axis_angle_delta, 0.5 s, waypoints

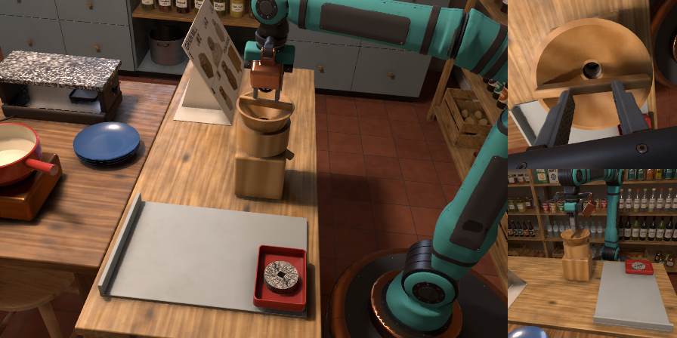R 569 -23 287, 0 0 -100, -97 -25 0, 42. Camera 289 908 860, 23 -73 -64, -94 -35 5

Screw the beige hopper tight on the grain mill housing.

position: 0.0 0.0 -1.7; rotation: 0.00 0.00 1.00 60.5
